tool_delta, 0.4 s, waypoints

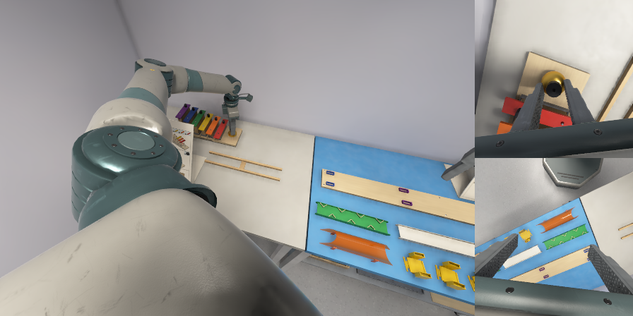R 422 281 127, 0 100 0, -63 0 78, 128. L -29 711 733, 0 100 -1, 20 -1 -98, 37. Base. Head 51 52. Camera 1549, 0 80 61, 100 0 0

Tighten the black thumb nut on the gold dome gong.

R500500500 L500500501500500479463 B500500500
